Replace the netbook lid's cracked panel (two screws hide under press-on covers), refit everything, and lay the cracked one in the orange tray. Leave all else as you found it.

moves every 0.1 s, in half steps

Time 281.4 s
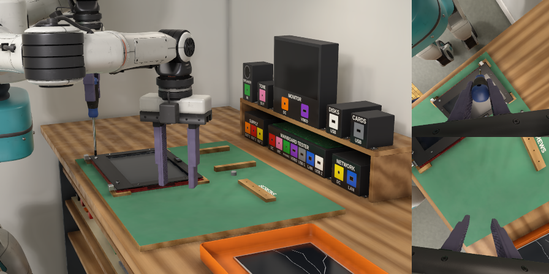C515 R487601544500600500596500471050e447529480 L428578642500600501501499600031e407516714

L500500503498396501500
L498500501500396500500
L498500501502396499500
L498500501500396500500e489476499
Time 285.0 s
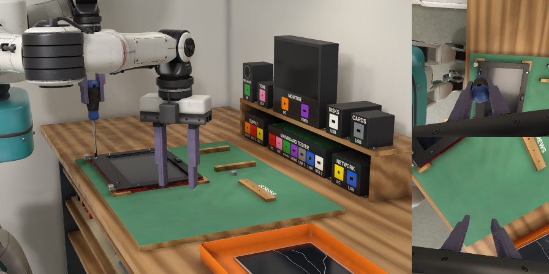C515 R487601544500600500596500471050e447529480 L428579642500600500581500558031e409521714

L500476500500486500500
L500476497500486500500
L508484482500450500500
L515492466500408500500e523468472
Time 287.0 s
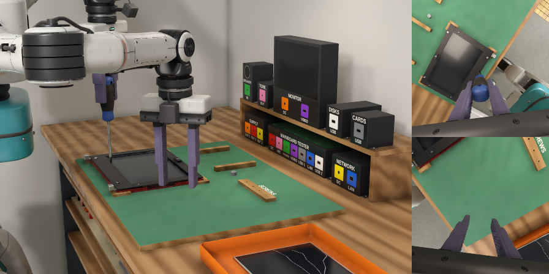C515 R487601543500600500596500471050e447529480 L444571603499600501466500406031e418484670

L518496460499386498500
L517496459499384498500
L517496459500386500500
L515494463500394500500
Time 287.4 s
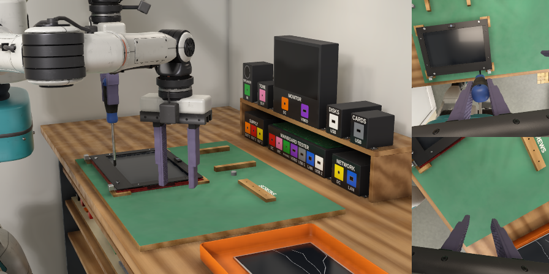C515 R487601544500600500596500471050e448529480 L448570594500600500551500414031e414477656

L509496476500434500500
hold
hold
hold
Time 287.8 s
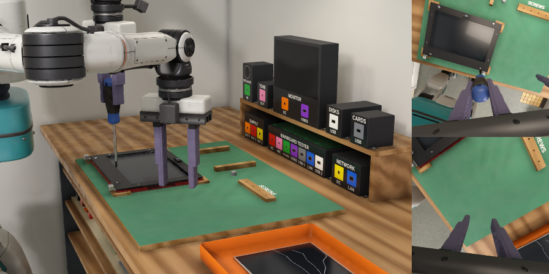C515 R487601544500600500596500471050e447529480 L449570591500600500574500432031e412476651

L500500500500500500500
hold
L500508500500486500500
L500522500500460500500
L502530499502444499500
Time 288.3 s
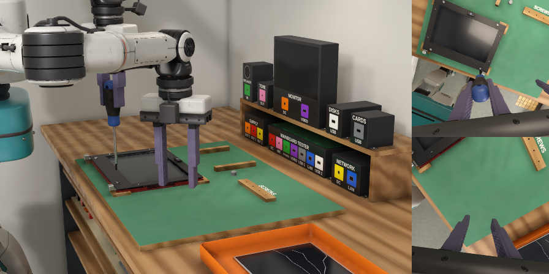C515 R487601544500600500596500471050e447529480 L449572591500600500583500444031e412475649

L502532499502440499500
L502528499500454500500e505506490
L500522500500480500500e513510502
L498516501500520500500
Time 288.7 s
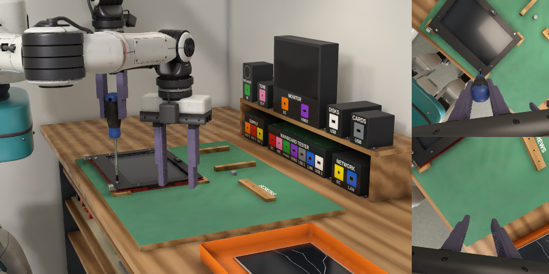C515 R487601544500600500596500471050e447529480 L449578591500600500596500473031e412476646

L497508500500568500500
L496504501500600500500
L497504503498610501500
L500504503500610503500
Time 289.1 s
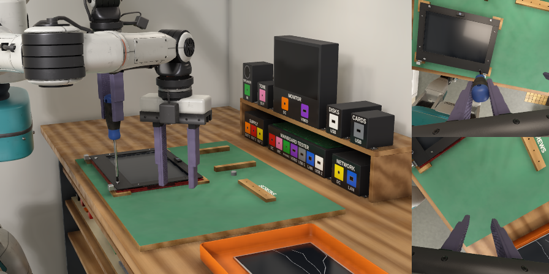C515 R487601544500600500596500471050e447529480 L449579591501600500560500420031e418481652

L500504503500610503500
L498504504498610501500
L498504504498610501500
L500504503500610500500
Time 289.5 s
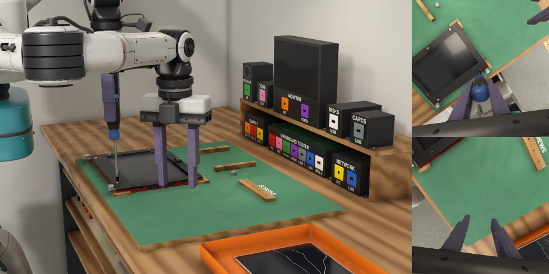C515 R487601544500600500596500471050e447529480 L449579591501600500482500402031e424488659

L500504503501610502500e520534517
L501504504501610502500
L501504504500610503500
L503504503498610501500
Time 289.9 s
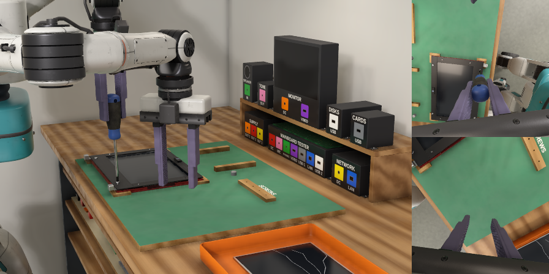C515 R487601543500600500596500471050e447529479 L449579592500600500415500447031e428496662

L503504503500610500500e515530511
L503504500500610500500
L503504500501608502500
L503504500500608500500
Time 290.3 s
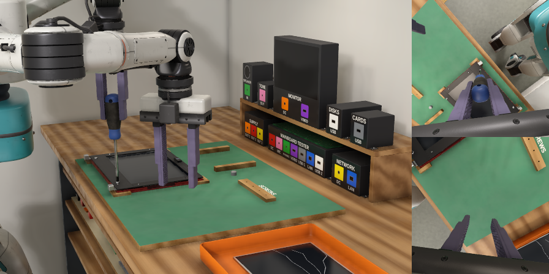C515 R487601544500600500596500471050e447529479 L449579592500600500404500526031e431502664

L503504500500610500500
L503504500500610500500e510526505
L503504500500610500500
L502504499500610500500
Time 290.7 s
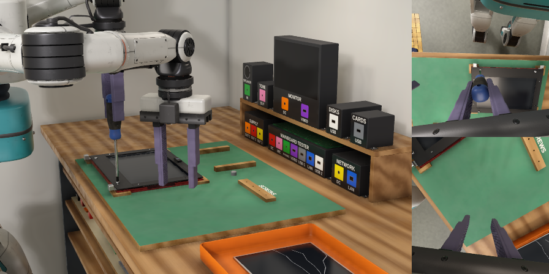C515 R487601543500600500596500471050e447529480 L450579592501600500455500589031e433508665

L503504497501610502500
L503504497501610502500e505512496
L502504499500610500500
L499504498500586500500
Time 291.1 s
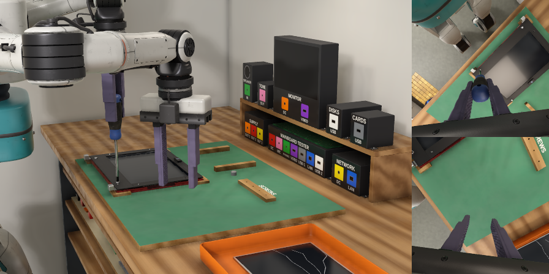C515 R487601543500600500596500471050e447529480 L450579591500600500535500594031e435512665

L500504500500542500500
hold
hold
L500496500
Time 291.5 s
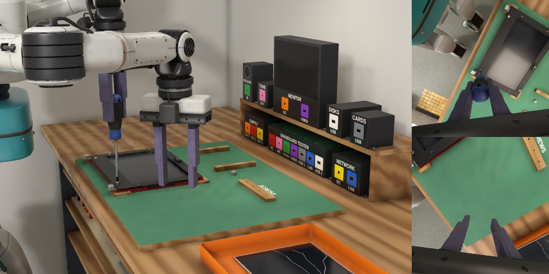C515 R487601544500600500596500471050e447529480 L450579591500600500551500586031e435513665

L500488500500492500500e496486501
L501488502500452500500e493478501
L500494503500410500500e493478501
L500498503500392500500
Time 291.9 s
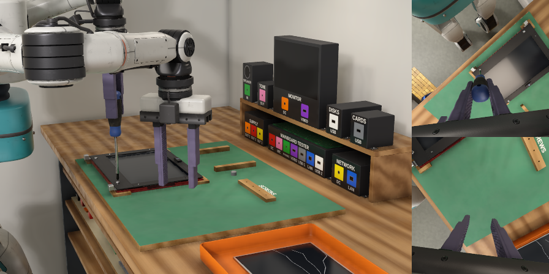C515 R487601544500600500596500471050e447529480 L450577591500600500507500600031e434509665

L500500503500388500500
L500500503500388500500e489472502
L497500503498388501500
L498500501499386498500
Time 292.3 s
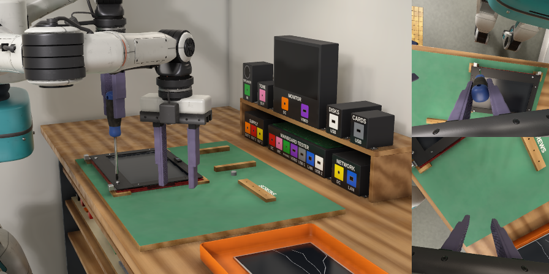C515 R487601543500600500596500471050e447529480 L450577592500600500429500570031e432504665

L498500501500386500500
L497500500500388500500e485466492
L497500500500388500500
L497498500500388500500
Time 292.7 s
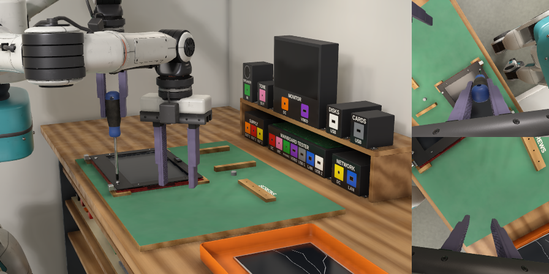C515 R487601543500600500596500471050e447529480 L449577592500600500400500491031e429497663

L497500497500388500500
L497500497500386500500e479462482
L499498498500386500500
L499498498502388499500
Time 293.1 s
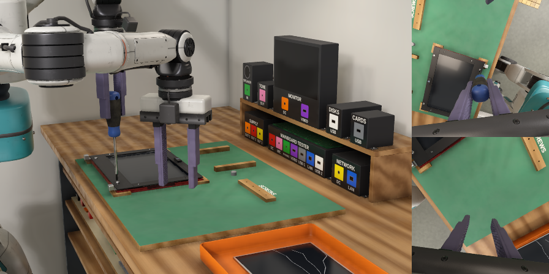C515 R487601543500600500596500471050e447529480 L449577592500600500443500418031e424489660

L499500498502388499500
L500500497500388500500
L500500497499388498500
L500500497500388500500e467464465
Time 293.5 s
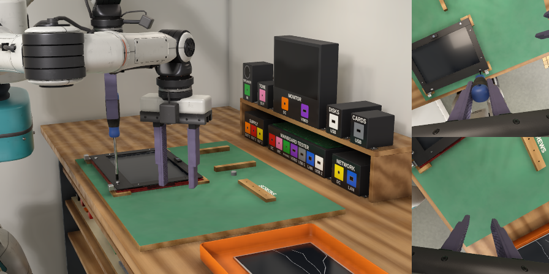C515 R487601544500600500596500471050e448529480 L449578591500600500526500403031e419482654

L500500497500388500500
L503498497502386499500
L503500500500396500500e478482472
L503508500500436500500e496498490
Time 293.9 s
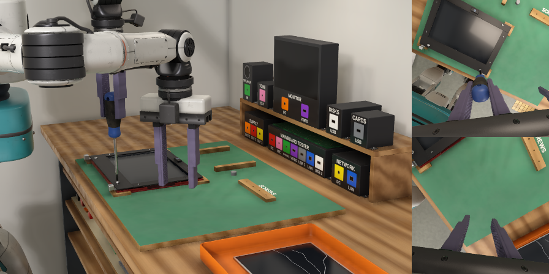C515 R487601543500600500596500471050e447529480 L449578591500600500587500451031e412476647

L500514500500486500500e512510505
L497510500500546500500
L496506501500592500500
L497506503498610501500
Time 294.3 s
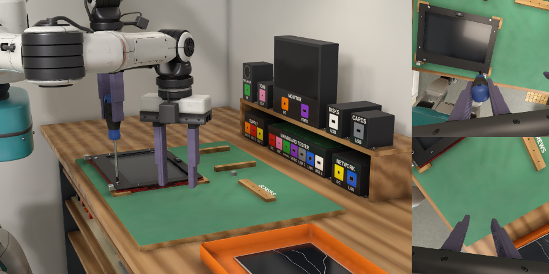C515 R487601543500600500596500471050e447529480 L449579591501600501559500420031e416479650

L498506504500616503500
L500506503500616503500
L498506504500616503500
L498506504498616501500
